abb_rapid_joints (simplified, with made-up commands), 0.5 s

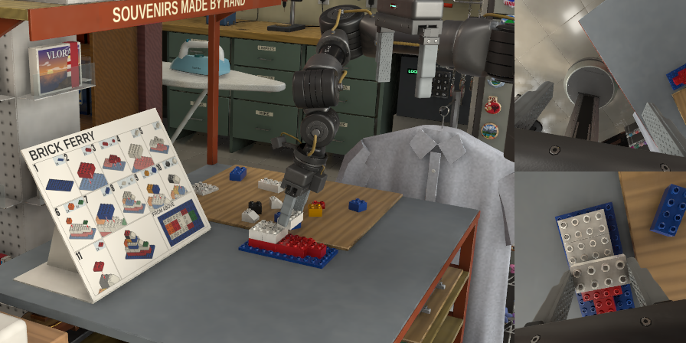R joints 94 58 -116 118 -72 -23 13, 452 -428 80, 19 -18 -97, -70 -71 0, 62. L joints 155 -7 -136 95 -25 60 -159, 458 6 447, 0 0 -100, 0 -100 0, 110. Torso joints 776. Base. Camera 992 965 639, -30 -91 -30, -95 30 3
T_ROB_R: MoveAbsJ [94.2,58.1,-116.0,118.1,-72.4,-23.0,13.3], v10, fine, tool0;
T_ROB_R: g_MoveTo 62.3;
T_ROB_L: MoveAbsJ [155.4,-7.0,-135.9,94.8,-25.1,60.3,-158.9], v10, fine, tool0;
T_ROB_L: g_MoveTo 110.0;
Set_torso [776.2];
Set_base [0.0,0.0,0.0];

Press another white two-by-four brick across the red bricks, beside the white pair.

T_ROB_R: MoveAbsJ [93.8,55.8,-116.4,118.0,-72.3,-23.2,15.0], v30, fine, tool0;
T_ROB_R: g_MoveTo 50.3;
T_ROB_L: MoveAbsJ [155.4,-7.0,-136.0,94.8,-25.1,60.3,-158.9], v10, fine, tool0;
